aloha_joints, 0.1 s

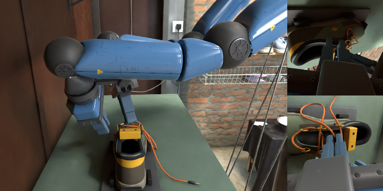R joints -22 41 60 31 -101 -164, 573 103 149, -22 46 -86, -15 86 50, 6. L joints 3 50 44 27 -109 -5, 647 155 157, -24 -44 -87, -6 -88 47, 13. Torso joints 704. Base. Camera 622 698 431, -13 -93 -34, -99 14 0
[0.061, 0.877, 0.767, 0.467, -1.905, -0.088, 0.13, -0.378, 0.708, 1.054, 0.547, -1.769, -2.860, 0.06, 0.704, 0.000, 0.000, 0.000]

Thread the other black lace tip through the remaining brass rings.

[0.061, 0.877, 0.767, 0.467, -1.905, -0.089, 0.13, -0.378, 0.708, 1.054, 0.547, -1.769, -2.859, 0.00, 0.704, 0.000, 0.000, 0.000]
